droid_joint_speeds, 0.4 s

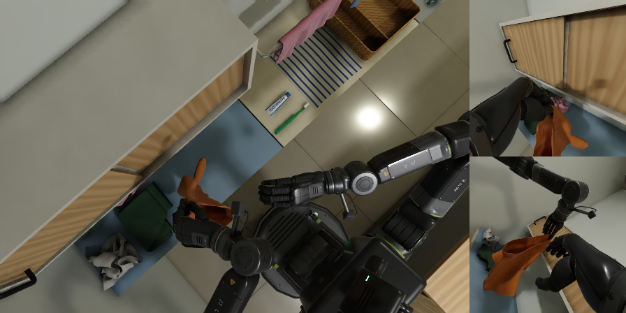R joints 165 51 -129 138 12 -17 95, 410 -26 358, 64 45 -62, 14 73 67, 62, tips 15 8 124, 21 85 125, 4 85 125, -13 86 122, -27 88 109. L joints 144 33 -93 102 72 -101 122, 540 148 424, 55 -19 -81, -57 -80 -20, 0, tips 15 -42 124, 21 -53 127, 4 -47 125, -12 -47 122, -28 -49 110. Torso joints 186. Base. Camera 476 50 1179, 8 -9 -99, -71 -70 0

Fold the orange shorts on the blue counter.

[0.16, -0.27, 0.02, -0.07, 0.33, 0.21, -0.59, 0.30, 0.000, -0.005, 0.000, 0.000, 0.005, 0.000, 0.000, 0.005, 0.000, 0.000, 0.005, 0.000, -0.002, 0.007, -0.003, 0.00, 0.00, 0.00, 0.00, 0.00, 0.00, 0.00, 1.00, 0.000, 0.000, 0.000, 0.000, 0.000, 0.000, 0.000, 0.000, 0.000, 0.000, 0.000, 0.000, 0.000, 0.000, 0.000, -0.001, 0.000, 0.000, 0.000]
